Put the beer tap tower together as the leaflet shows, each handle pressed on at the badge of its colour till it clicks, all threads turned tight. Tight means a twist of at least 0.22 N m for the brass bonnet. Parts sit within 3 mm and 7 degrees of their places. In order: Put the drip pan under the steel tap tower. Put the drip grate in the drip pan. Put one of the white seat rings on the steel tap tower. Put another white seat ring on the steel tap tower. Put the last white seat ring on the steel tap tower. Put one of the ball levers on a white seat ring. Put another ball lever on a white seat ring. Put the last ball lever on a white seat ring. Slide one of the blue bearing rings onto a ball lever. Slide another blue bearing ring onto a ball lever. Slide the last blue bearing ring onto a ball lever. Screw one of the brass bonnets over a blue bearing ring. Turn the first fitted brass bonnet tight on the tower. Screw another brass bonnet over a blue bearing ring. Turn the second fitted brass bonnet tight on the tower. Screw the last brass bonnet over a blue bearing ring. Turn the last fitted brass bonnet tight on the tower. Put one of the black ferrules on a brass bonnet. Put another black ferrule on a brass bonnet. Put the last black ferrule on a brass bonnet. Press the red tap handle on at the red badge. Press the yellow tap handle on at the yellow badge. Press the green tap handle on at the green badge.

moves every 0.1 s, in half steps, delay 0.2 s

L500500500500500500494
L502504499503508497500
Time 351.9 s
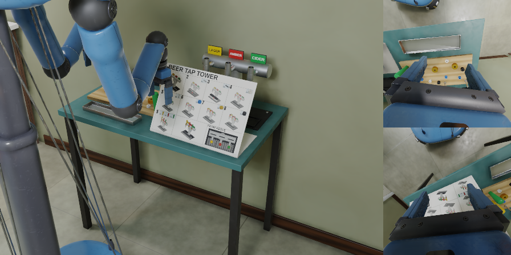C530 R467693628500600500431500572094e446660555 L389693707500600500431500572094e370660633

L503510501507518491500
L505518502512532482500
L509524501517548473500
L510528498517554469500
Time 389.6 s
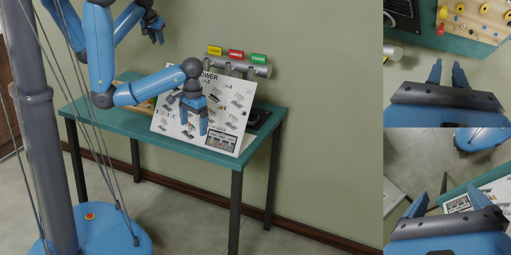C530 R499702587502600500435501576094e422668588 L460669725518590540409500542028e389663680

hold
hold
hold
B501496500
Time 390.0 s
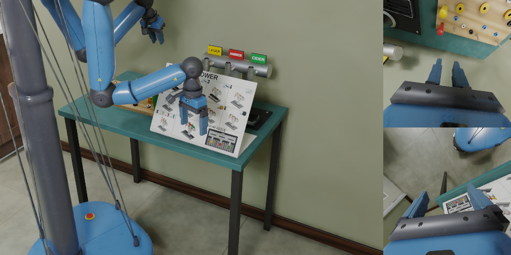C530 R499702587502600500435501576094e422668588 L460668725518590540409500542028e388662680

B502487500
B503475500
B504464499
B505455499
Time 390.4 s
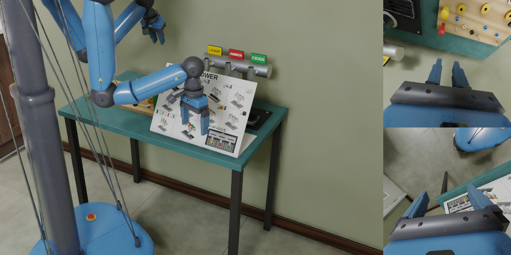C530 R501701586502600500435502576094e424668587 L462668724518590540409500542028e390662679

B506449499
B507446499
B507445499
B507446500
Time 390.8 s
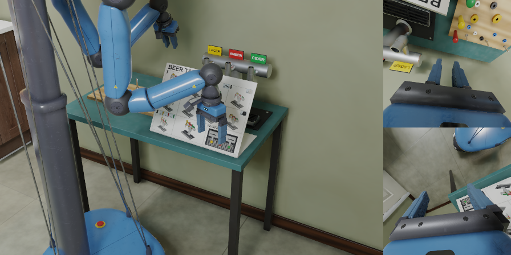C530 R517702570502600500435501576094e437668574 L478668708518590540409500542028e404662666

B507449500
B506455499
B505462499
B503471500
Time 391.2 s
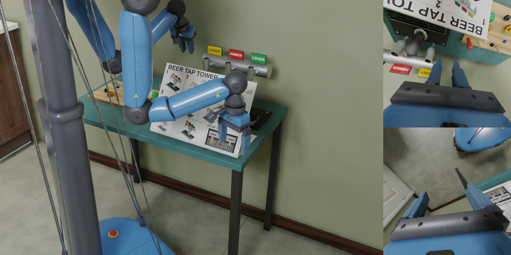C530 R533702556502600500435501576094e455668558 L494668694518590540409500542028e422662650

B502481500
L494500505499500498500 B501492500
R494494505
hold
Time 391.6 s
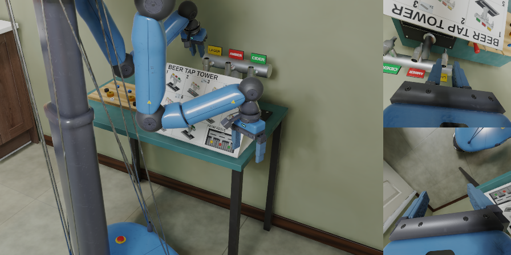C530 R543702546501600500435501576094e465668549 L505668684518590540409499542028e432662641

hold
hold
hold
hold
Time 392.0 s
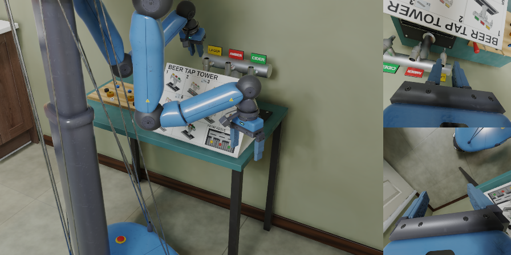C530 R542702548502600500435502576094e465668549 L504668686519590540409500542028e432663641

hold
hold
hold
L488508508498492501500
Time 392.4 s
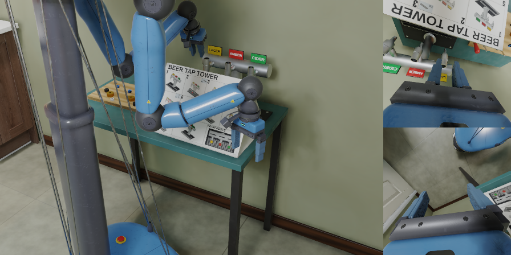C530 R543702547502600500435501576094e466668548 L504668684518590540409500542028e432663640

L476518514496484500500
L459528525491474500500
L445536534489466501500
L429548542487458500500
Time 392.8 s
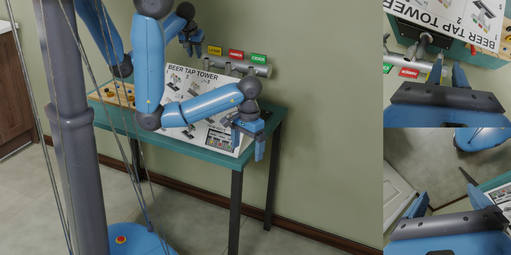C530 R543702547502600500435501576094e466668548 L501671687515591539406501534028e431663641

L419554549483452497500
L418556550483450497500
L423554547483450497500
L434546537483456497500
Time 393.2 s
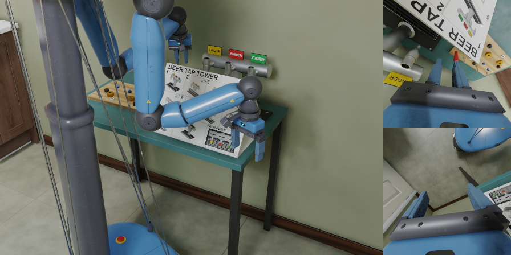C530 R543702547502600500435501576094e466668548 L485682697504595531400504502028e424665642

L443538528484464499500
L445538520483464497500
L440542514479460495500
L428552511476452492500
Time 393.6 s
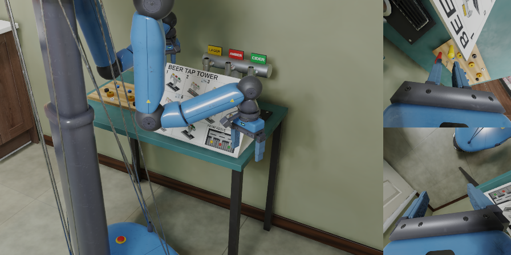C530 R543702547502600500435501576094e466668548 L471692704498598519405504470028e418666644

L419562509474444488500
L425574506479438488500
L436582502488436493500
L456582497497440499500
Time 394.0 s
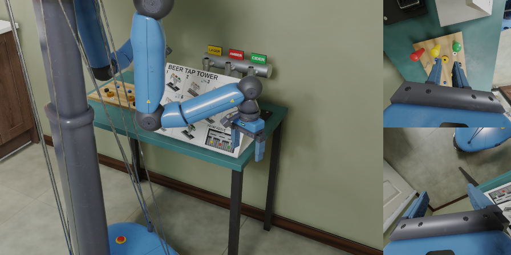C530 R543702547502600500435501576094e466668548 L455705707502600500424501435028e412667643

L472578494503448505500
L484566495504462507500
L492552497504476504500
L495538498504486503500
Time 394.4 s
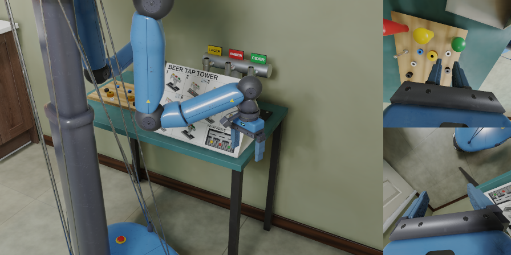C530 R543702547502600500435501576094e465668548 L446722706502600498458499409028e407667637

L497524499501492502500
L500512500
L500504500
hold
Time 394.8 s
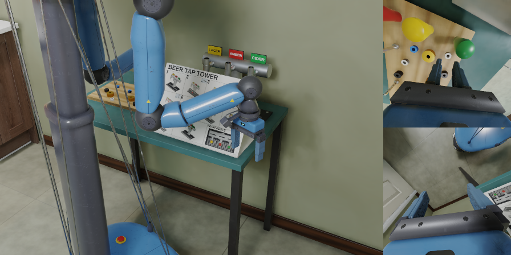C530 R543702547502600500435501576094e466668548 L445730706500600500467500405028e406668636

L500500500
hold
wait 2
L502510499
L503522496501500502500
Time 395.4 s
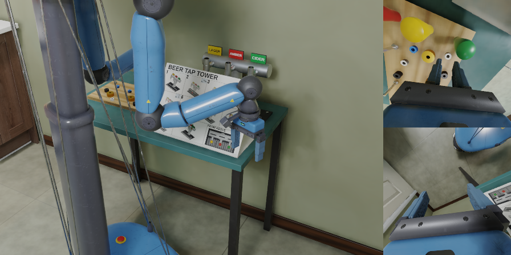C530 R543702547502600500435501576094e466668548 L445730706500600500467500406028e406668636

L503530496
L502534499
L500532500
L500526500500500500472
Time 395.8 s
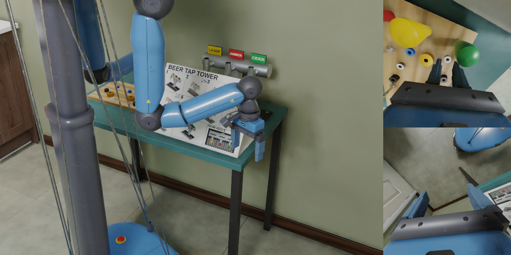C530 R543702547502600500435501576094e466668548 L446735706500600500467500406028e406668636

L500514500
L500504500
hold
hold
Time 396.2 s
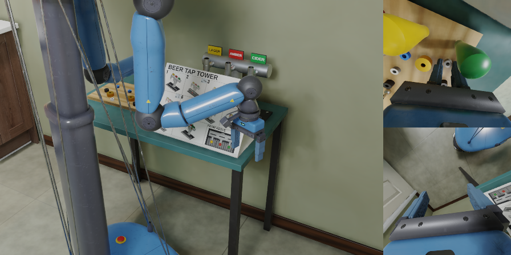C530 R543702547502600500435501576094e466668548 L446740706500600500467500406019e407667637

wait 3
L497484495499502498500
L495468489499506498500
L489458478498510496500
L486452467497514495500
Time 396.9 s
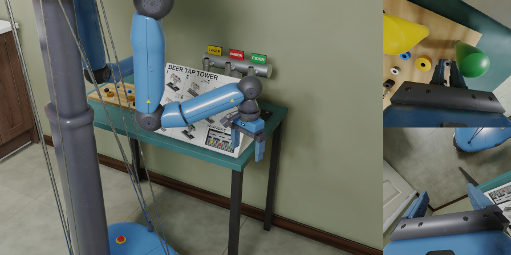C530 R543702547502600500435501576094e466668548 L445739705500600500466500406018e406668637

L480444454497518495500
L476436443496524493500
L483434430496532493500
L498434425496538497500
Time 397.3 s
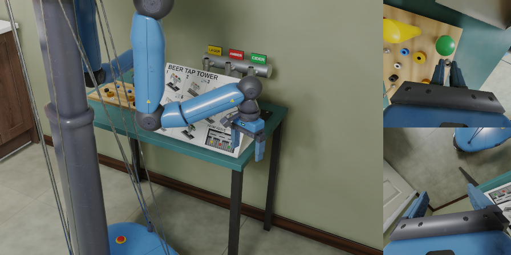C530 R543702547502600500435501576094e466668548 L442728698503600499457500410018e402668629

L523438420499544503500
L547442419505550506500
L566448421508552507500
L578452428512552507500
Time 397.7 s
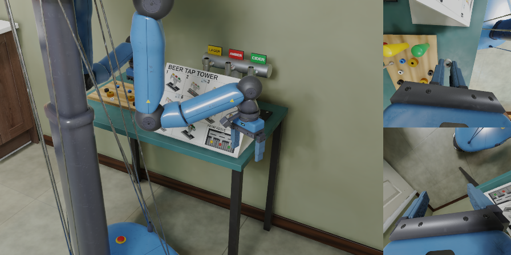C530 R543702547502600500435501576094e466668548 L442714682505600496434501425018e395667619

L586454435518552505500
L591452444522552500500
L594448451530552497500
L599444460533550495500
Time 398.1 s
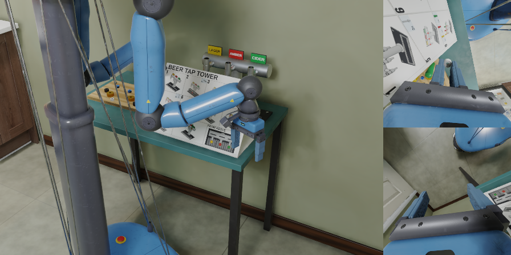C530 R543702547502600500435501576094e466668548 L458703667500600507410503456018e392667624

L602438472536550496500
L603434482538548497500
L605432495534544501500
L607436505528542506500
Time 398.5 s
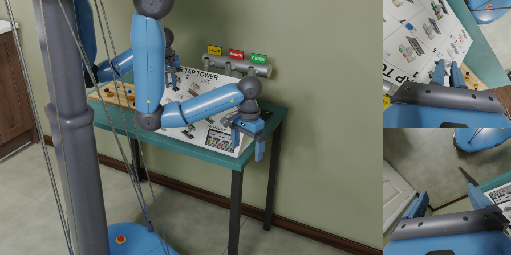C530 R543702547502600500435501576094e465668548 L476692659507596526401510490018e402668631

L611444512515536508500
L612454518504530509500
L613462525494526510500
L611470530486520512500
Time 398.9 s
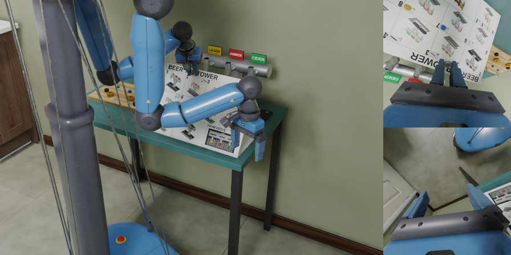C530 R543702547502600500435501576094e465668548 L502677658517588544404505528018e423666631

L608478533478514513500
L607484536472510512500
L603488536470508512500
L596490535472506512500
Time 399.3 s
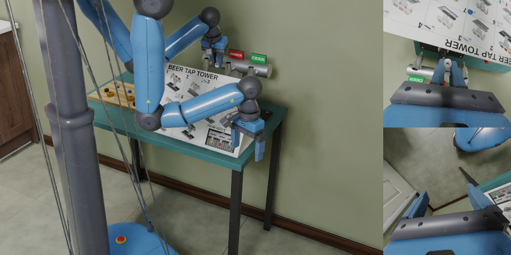C530 R543702547502600500435501576094e465668548 L527670664514593533409499542018e450655636

L585492532474504511500
L571494527478504509500
L558496523481504507500
L545498518485502505500
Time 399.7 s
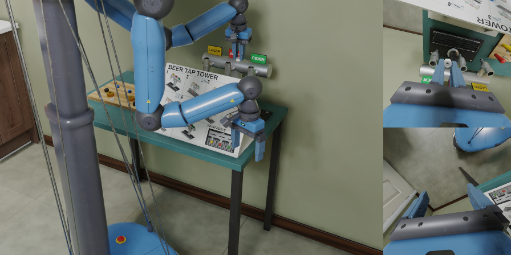C530 R543702547502600500435501576094e465668548 L546668671507599515411499547018e471635647

L530502512491500504500
L519504506495500503500
L511504504496500500500
hold
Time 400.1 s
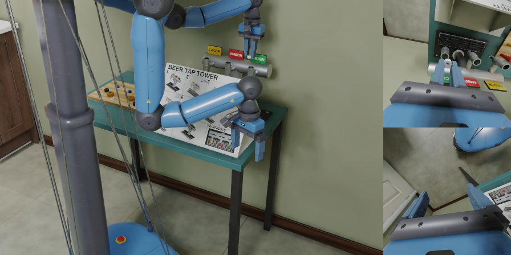C530 R543702547502600500435501576094e465668548 L559667676501600502413499549018e482617653

hold
hold
L500500500
hold
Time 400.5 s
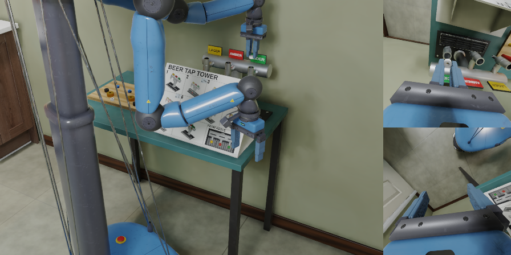C530 R543702547502600500435501576094e465668548 L560668677501600500413500549018e483614654

L500500500
hold
hold
L500516500507500496500
L501532502513500494500
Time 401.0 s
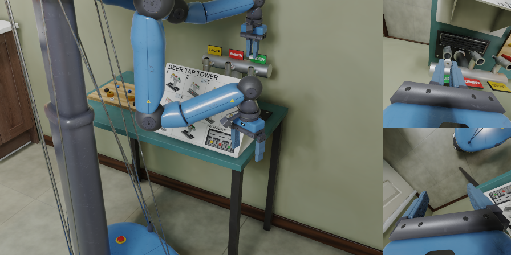C530 R543702547502600500435501576094e466668548 L560668677501600500413500549018e483614654

L501540502516500492500
L503536501516500492500
L500526500511500495500
L501512502
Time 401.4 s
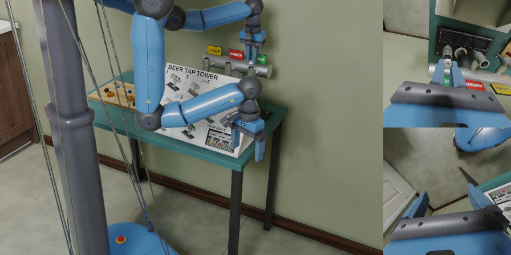C530 R543702547502600500435501576094e466668548 L560674677504600508413500549018e481620652

L500508500
hold
L499502498
L498502496
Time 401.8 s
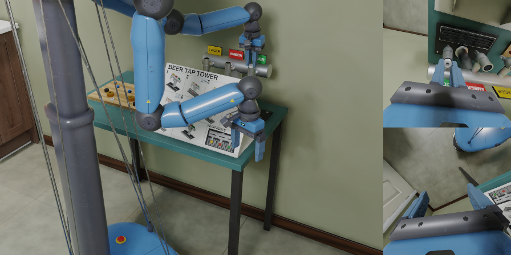C530 R543702547502600500435501576094e466668548 L560678677507599513413500549018e479623650

L498502496495500503500
L498504496489500505500
L500504500486500507500
L501502502484500508500
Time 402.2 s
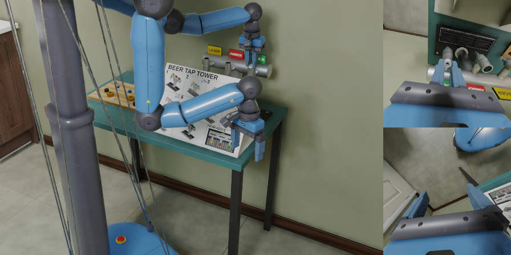C530 R543702547502600500435501576094e466668548 L560678676505599510413500549018e479623650

L501500502487500506500
hold
L498498501498500501500
hold
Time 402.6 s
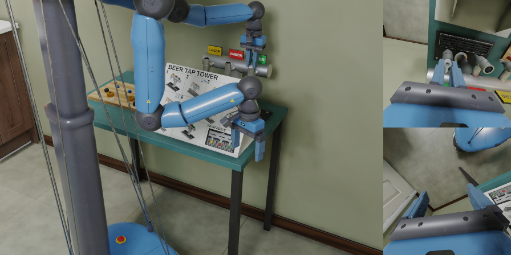C530 R543702547502600500435501576094e465668548 L560679677500600500413500549018e484613654

hold
hold
L500500500500500500510
hold
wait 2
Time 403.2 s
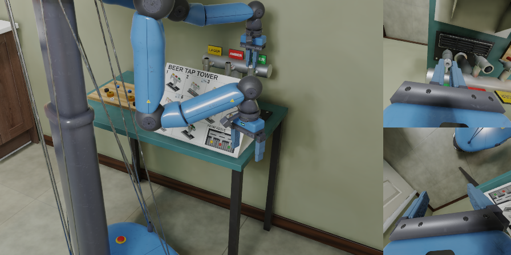C530 R543702547502600500435501576094e466668548 L560679677500600500413500549018e484612654

hold
hold
hold
hold
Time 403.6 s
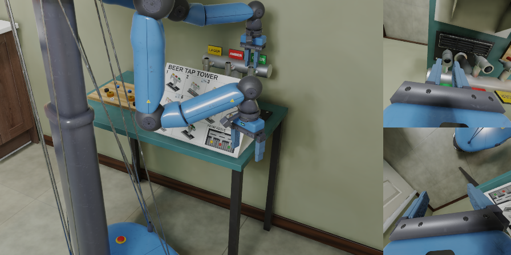C530 R543702547502600500435501576094e466668548 L560679677500600500413500549028e484612654

L489488501502500499500
L475478503504500498500
L457478508504500498500
L443482511505500497500
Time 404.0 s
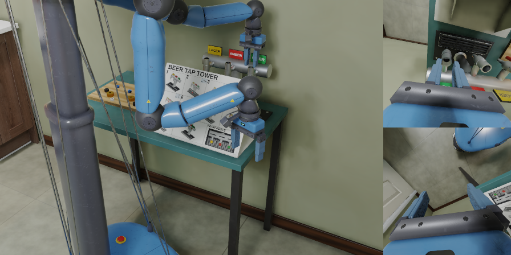C530 R543702547502600500435501576094e466668548 L559677677501600501413500549028e483614654

L427488514509500496500
L412494517509500496500
L401502520509500496500
L391512527510498493500
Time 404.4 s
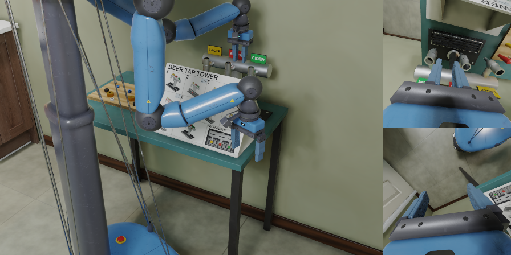C530 R543702547502600500435501576094e466668548 L546674679504600506413501549028e472633652

L386524532510498493500
L384534537507498496500
L388540540504498500500
L393544542504498503500
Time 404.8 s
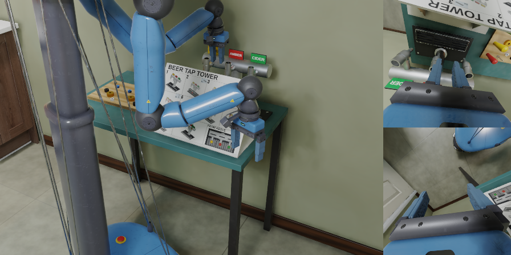C530 R543702547502600500435501576094e466668548 L522677685509599513413502548028e452651650

L396546547
L398548551499500503500
L401550553497500504500
L406550558496502504500
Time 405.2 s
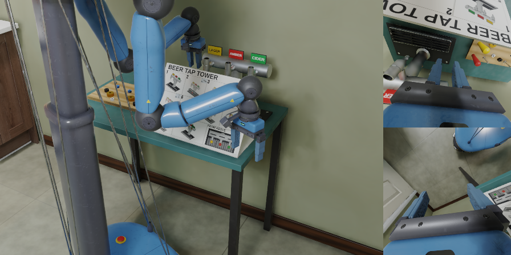C530 R543702547502600500435501576094e466668548 L499687695509599514412501548028e434661648

L409550563496504504500
L412554566496502504500
L417558566494502505500
L422560568494502505500
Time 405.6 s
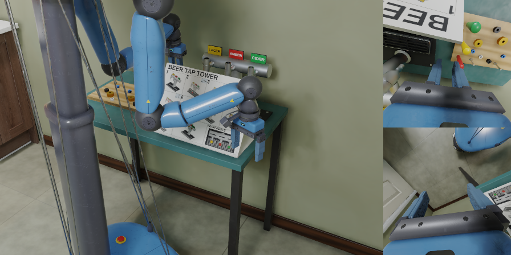C530 R543702547502600500435501576094e466668548 L478698708506599511413500549028e422664648

L425562569494500505500
L427564570494500505500
L434564569495500503500
L444560559495498503500
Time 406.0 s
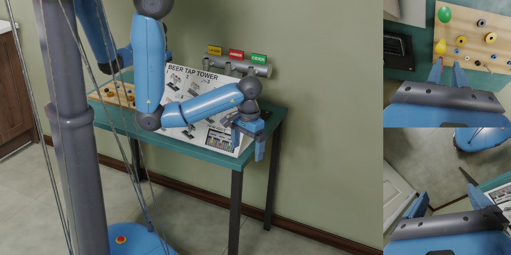C530 R543702547502600500435501576094e466668548 L461712723503600505413500550028e417664652

L454552547496498504500
L467542537
L477532525499500503500
L486524516
